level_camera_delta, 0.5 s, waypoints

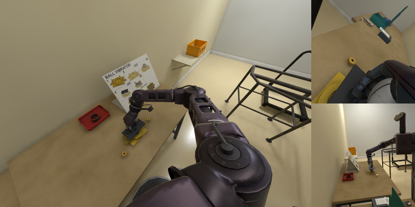R -132 552 299, 0 100 0, -60 0 -80, 9, tips 13 28 104, 20 49 105, 5 49 105, -9 35 47, -18 35 43. Base. Head -34 49. Camera 639, 0 75 66, 100 0 0

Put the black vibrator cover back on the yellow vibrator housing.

R501507499500501500491t502517493i498490496m499493496r500500500l500500500 E501500
